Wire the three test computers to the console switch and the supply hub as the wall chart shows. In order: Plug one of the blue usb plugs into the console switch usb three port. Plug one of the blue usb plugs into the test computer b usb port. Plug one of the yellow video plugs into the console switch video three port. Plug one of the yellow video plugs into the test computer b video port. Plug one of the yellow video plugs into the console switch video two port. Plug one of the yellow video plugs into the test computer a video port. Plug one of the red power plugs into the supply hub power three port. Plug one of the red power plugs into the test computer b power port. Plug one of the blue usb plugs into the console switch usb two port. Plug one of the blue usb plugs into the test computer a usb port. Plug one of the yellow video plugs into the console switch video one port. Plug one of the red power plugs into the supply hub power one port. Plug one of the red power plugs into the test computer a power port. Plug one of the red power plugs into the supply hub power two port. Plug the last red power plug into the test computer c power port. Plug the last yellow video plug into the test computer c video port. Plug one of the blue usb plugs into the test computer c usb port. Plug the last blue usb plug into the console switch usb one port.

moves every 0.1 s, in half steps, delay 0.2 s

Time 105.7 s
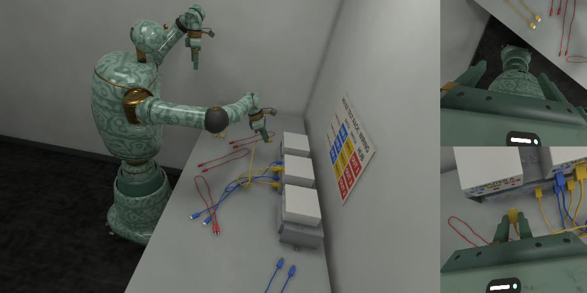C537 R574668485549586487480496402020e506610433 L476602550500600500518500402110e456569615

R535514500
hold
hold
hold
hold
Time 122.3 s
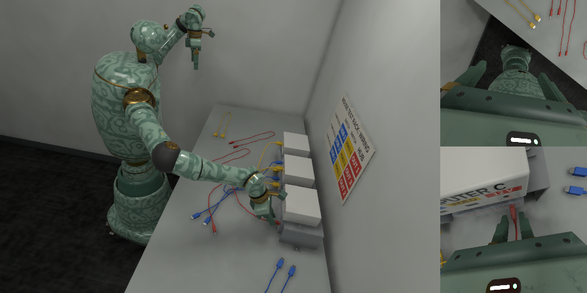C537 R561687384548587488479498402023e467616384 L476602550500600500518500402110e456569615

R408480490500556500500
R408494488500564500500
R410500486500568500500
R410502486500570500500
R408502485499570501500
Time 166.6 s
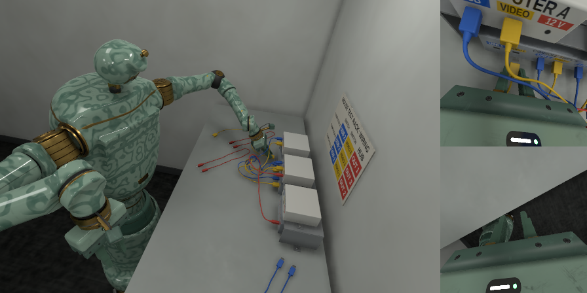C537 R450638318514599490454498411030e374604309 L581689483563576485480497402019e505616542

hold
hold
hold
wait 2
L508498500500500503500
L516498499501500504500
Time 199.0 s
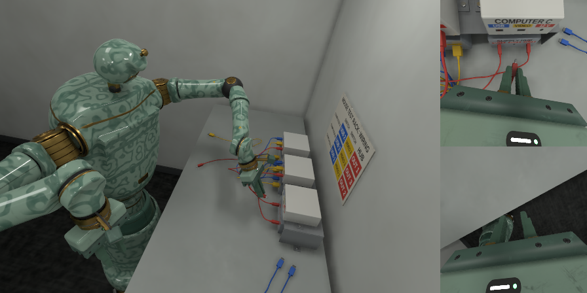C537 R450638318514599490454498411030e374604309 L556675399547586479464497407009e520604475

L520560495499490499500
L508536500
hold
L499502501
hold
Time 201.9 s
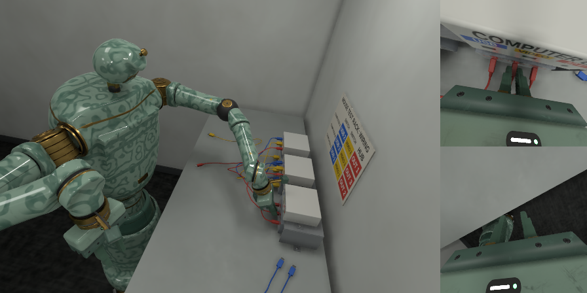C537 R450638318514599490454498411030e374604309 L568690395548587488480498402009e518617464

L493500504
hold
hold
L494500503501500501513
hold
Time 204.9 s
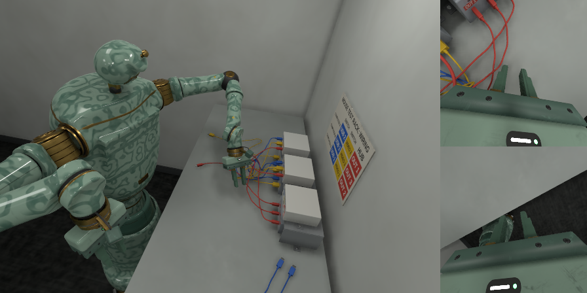C537 R450638318514599490454498411030e374605309 L531681425514586451404500473025e517606520

L433502560500574503500
L433500563501574501500
L433498566500574500500
L433498569499574501500
L432498570500570503500
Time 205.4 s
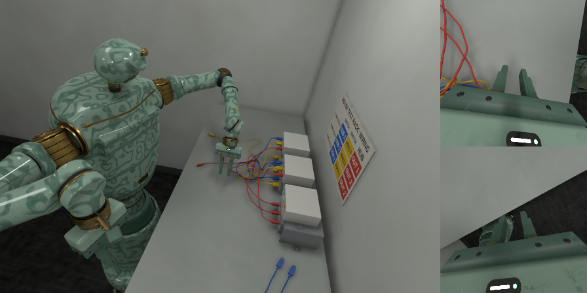C537 R450638318514599490454498411030e374604309 L515681441482586452407501537025e510610535

L432500573501568501500
L430504577501564501500
L430510577501558501500e477504530
L445520564501542501500
L465528541501526501500
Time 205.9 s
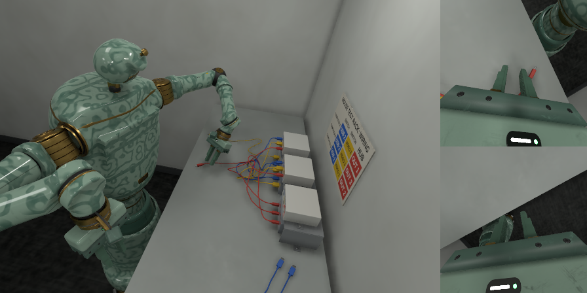C537 R450638318514599490454498411030e374605309 L497682460459586471444501583025e504613544

L481520521501514501500
hold
hold
hold
L500520500
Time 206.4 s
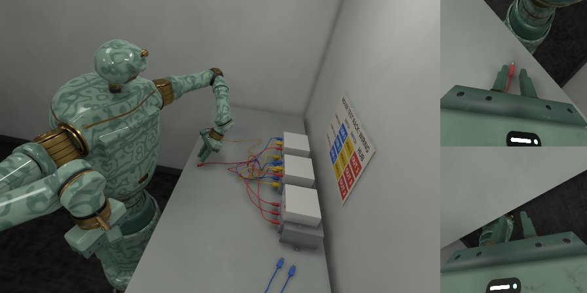C537 R450638318514599490454498411030e374605309 L490686467454586479459501591025e502615545

L500538500500498500500
L500538500
L500530500
L499520501
L500512500
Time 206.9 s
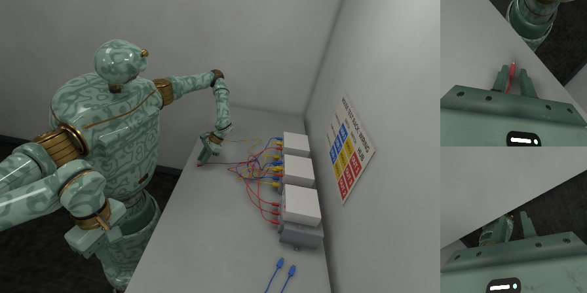C537 R450638318514599490454498411030e374605309 L491693467454586479459501591025e504617543

hold
hold
hold
L500498500500500500474
hold
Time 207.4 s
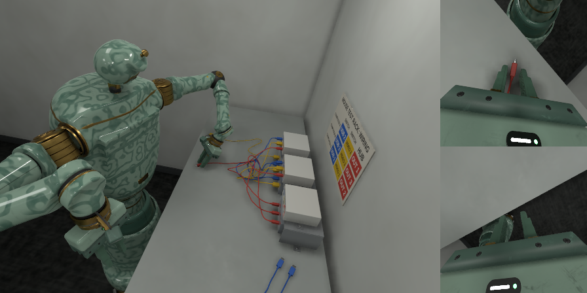C537 R450638318514599490454498411030e374605309 L491695467454586478458501591025e504617543

hold
hold
L497500500
hold
hold
hold
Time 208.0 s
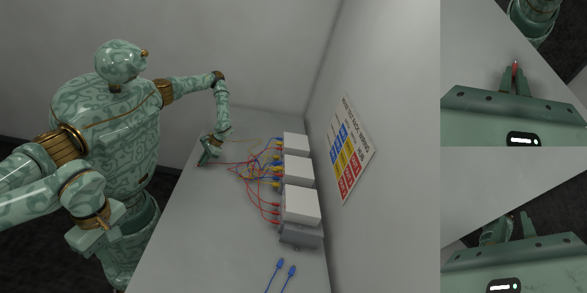C537 R450638318514599490454498411030e374605309 L491695467454586478458501591010e504617543

L503472497500498500500
L510440493500494500500
L526420481500480500500
L541416467499464501500
L556420458499452501500e496472504
L565426452500446500500
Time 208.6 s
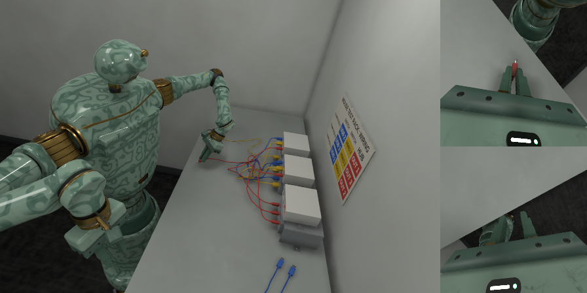C537 R450638318514599490454498411030e374605309 L494683464457586474449501586010e502614546

L567436445500440500500
L567444442499436501500
L564454437499434501500
L561464431499434499500
L557476424499432499500e531466454
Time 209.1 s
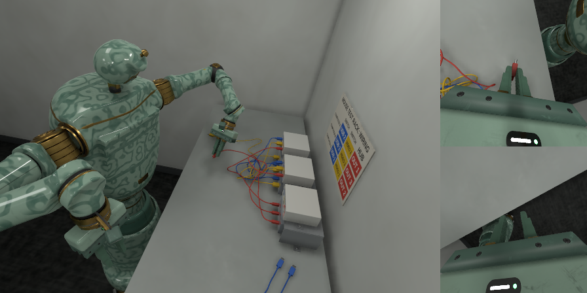C537 R450638318514599490454498411030e374605309 L509667452472586457416500554010e503608544

L554484421499430499500e531458446
L549492421499430499500
L546498421500430497500
L545498419499430496500
L545498419497430497500
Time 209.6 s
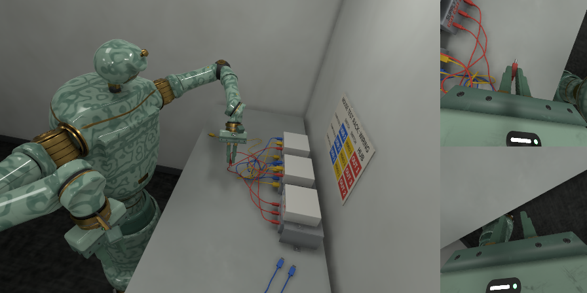C537 R450638318514599490454498411030e374605309 L525661430504585448401499490010e513597526

L545498419497430497500
L546500421499432499500
L546502421500434497500
L545504419499434496500
L545510419499438496500
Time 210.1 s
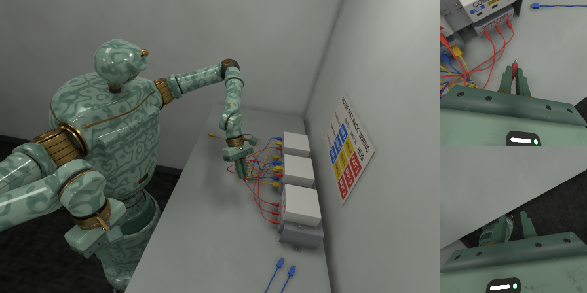C537 R450638318514599490454498411030e374605309 L537661409533586460426498433010e518588495

L550520422499442499500e478508366
L557530429499446499500e475530375
L564536439500454497500
L561534459500470497500
L553524477499486499500
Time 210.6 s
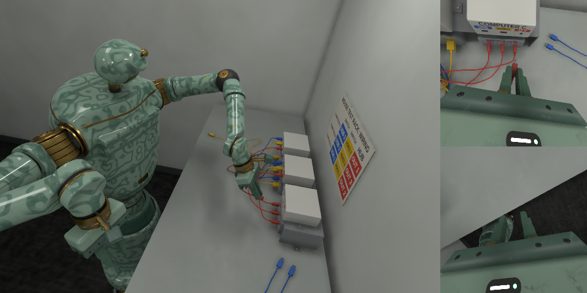C537 R450638317514599490454498411030e374605309 L551667389549586483470498405010e513593461

L531512492499494499500
L511504500
hold
hold
L507500499501502501500
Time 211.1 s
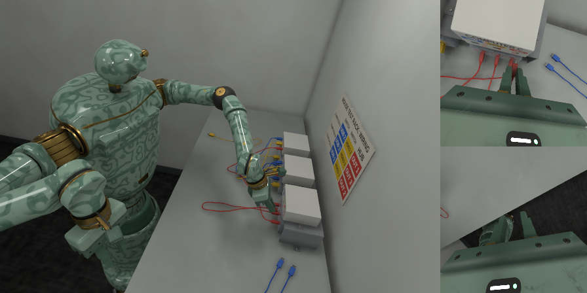C537 R450638318514599490454498411030e374605309 L560671385551585488481498402010e512600456

L514500498501502504500
L514500498
L513500499
L513498499
L516498499
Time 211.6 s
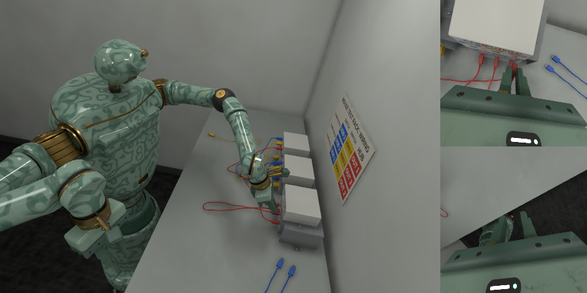C537 R450638317514599490454498411030e374605309 L563671384549586488480498402010e512603455

hold
hold
hold
hold
L517500498
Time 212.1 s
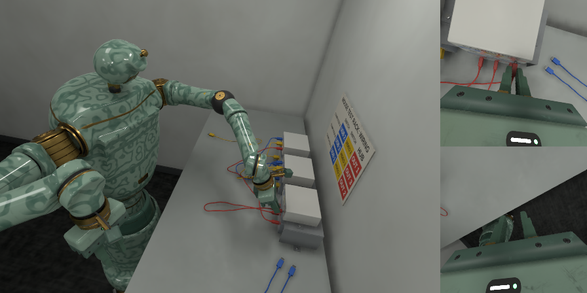C537 R450638318514599490454498411030e374605309 L565671384548587489480498402009e512604454

L527500496
L527500496
hold
L517500498
hold
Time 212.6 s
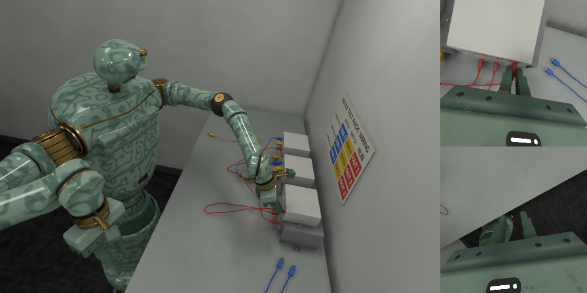C537 R449638318514599490454498411030e374605309 L566671384548587489480498402009e512606453

L516500499
L507500499
L499500501
L496500501
hold
hold
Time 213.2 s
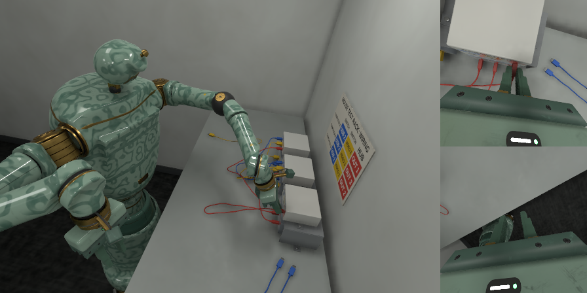C537 R450638317514599490454498411030e374605309 L566671384549586488480498402009e512605454

L497498503501500501513
hold
hold
L499498501
hold
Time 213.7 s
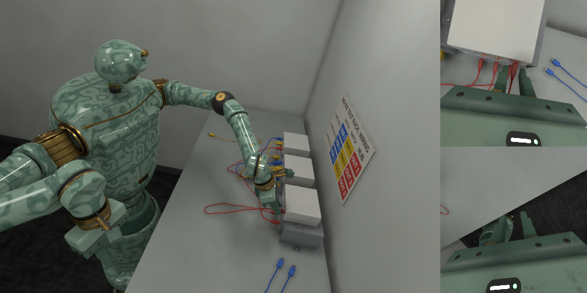C537 R450638318514599490454498411030e374605309 L566671384549587489480498402022e512604454

hold
L481480509
L465460522500506500500e507446537
L456460550500520500500e518430574
L453476575500534500512e527440610
L457496591500544500500
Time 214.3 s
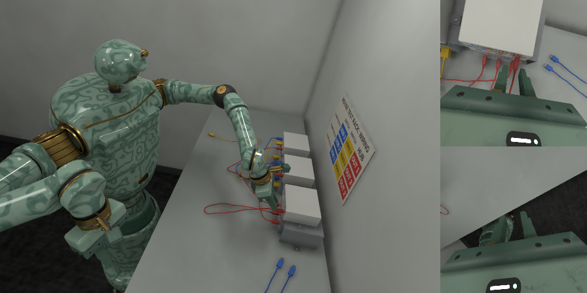C537 R450638317514599490454498411030e374605309 L560665388549586485474498403022e514595462

L461506592501552501500
L462512591501556501500
L461514589501558501500
L461516589501562501500
L462514588503564503500
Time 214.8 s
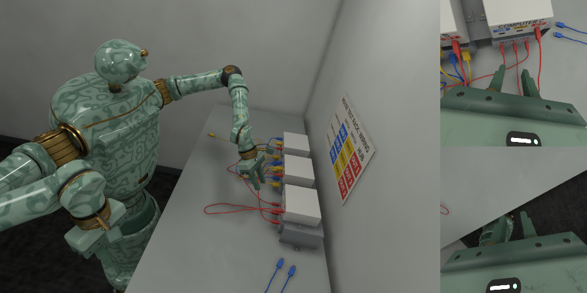C537 R450638318514599490454498411030e374605309 L549666411538586465434499425034e519593497

L461514587501566501500
L461514584501568501500
L461512584501570501500
L461512584500570503500
L458512584500570503500
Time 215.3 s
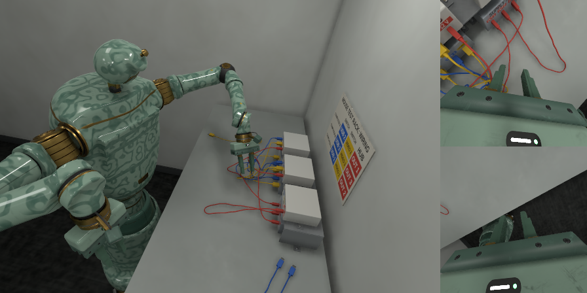C537 R450638318514599490454498411030e374605309 L540669434513586450403500475034e513602528

L459512585501572501500
L462510585501572501500
L462510585499572501500e472514537
L462510588499572501500
L464510590501570501500
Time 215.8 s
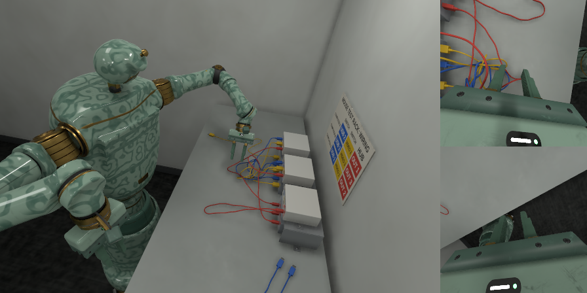C537 R450638318514599490454498411030e374605309 L530672456482586452407501537034e504610543

L464510590501570501500
L464510592501570501500
L465510594501570501500
L466510595501570501500
L468512597501568501500
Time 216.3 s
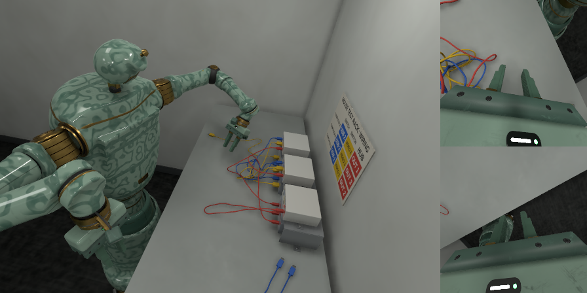C537 R450638318514599490454498411030e374605309 L521675479458587472447502585034e499613549

L466512598501568501500
L466512601503566500500
L468510602503564500500
L469512604501560501500
L469512607501558501500
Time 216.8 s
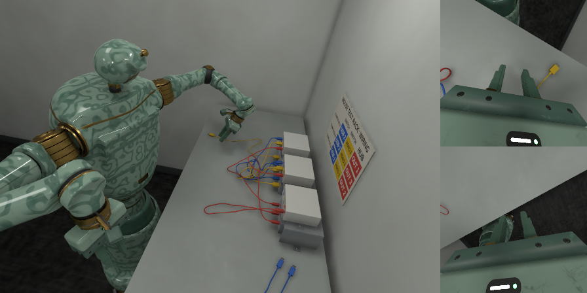C537 R450638318514599490454498411030e374605309 L512678505451587501503501600034e491616555

L469516607501552501500
L470522602501546501500e433522534
L475530579503536500500
L484534551501524499500
L492524524
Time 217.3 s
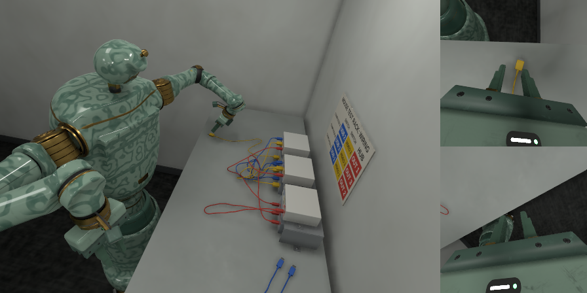C537 R450638318514599490454498411030e374605309 L505684530456587522545500589034e476620564

L495508510
hold
hold
L500518500
L497536500501498501500
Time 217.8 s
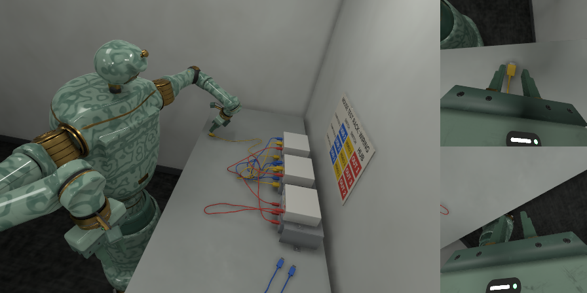C537 R450638318514599490454498411030e374605309 L504687533458587524549500587034e474621565

L497538500e516494493
L499530501e513490496
L500520500
L500512500
hold
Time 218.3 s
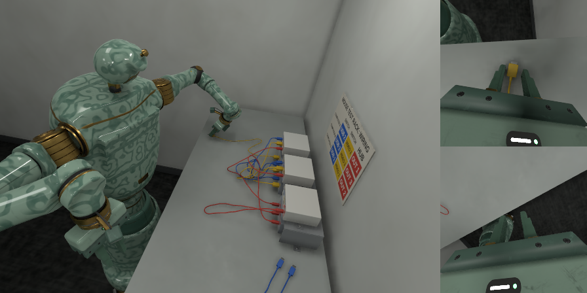C537 R450638318514599490454498411030e374605309 L504695533457587524548499588034e478620563

hold
L499500501499500499465
hold
L500500500500500500500
hold
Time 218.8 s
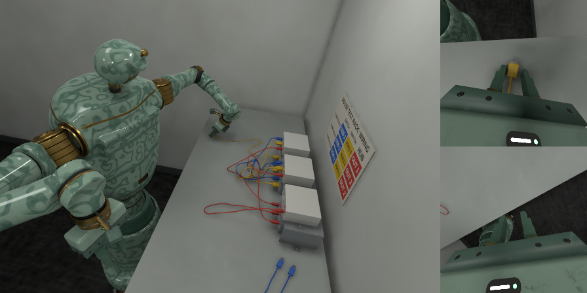C537 R450638318514599490454498411030e374605309 L504696533457587524548500588020e477620563

hold
hold
L502470496500498500500
L507440490499494499500
L525422477497480494500
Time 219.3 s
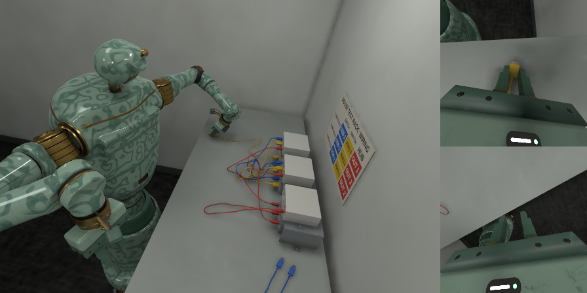C537 R450638318514599490454498411030e374605309 L504694533457587523547500588019e477620563

L541416461496466493500
L555420451496456490500
L561428442496448487500
L563438435498444486500
L560446429499442484500
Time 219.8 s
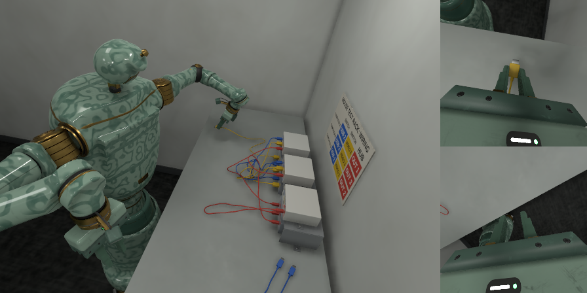C537 R450638318514599490454498411030e374605309 L515673523460591507518500598019e480617562

L553456422500438483500
L546466415502436484500
L536478410503434486500
L529488406505434487500
L524494406505432487500
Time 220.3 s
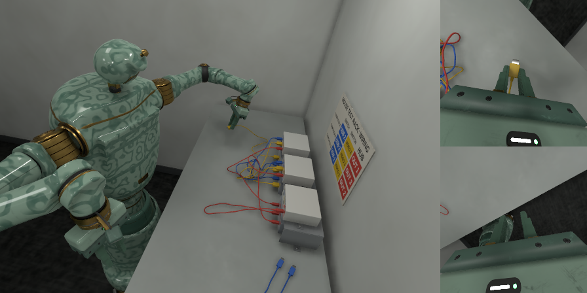C537 R450638318514599490454498411030e374605309 L528663502473596489462500593019e490614556

L521498406505432490500e536486471
L518500406504430493500e539482466
L518500406503430494500e541480461
L518502409502430496500
L518500409499430499500
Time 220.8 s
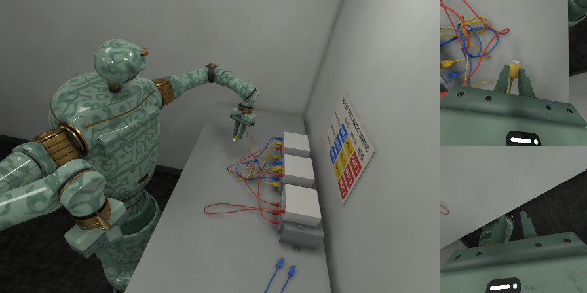C537 R450638318514599490454498411030e374605309 L534662477489598482415500553019e501610547

L517500407497430500500
L517500407494428500500
L518500409493430498500
L520500407492430497500
L521500406489432497500
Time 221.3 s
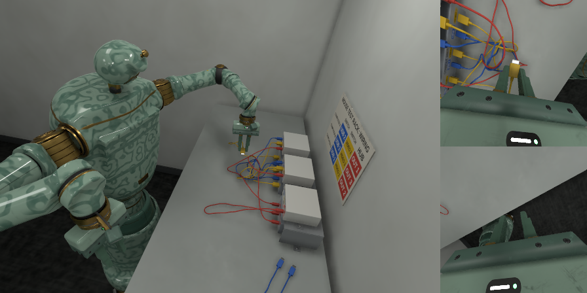C537 R450638318514599490454498411030e374605309 L539662453502597476400500491019e511606533

L520500404486432494500
L521500406486434491500
L522498404486436488500
L524500403488436487500
L524502403489438486500e514474387
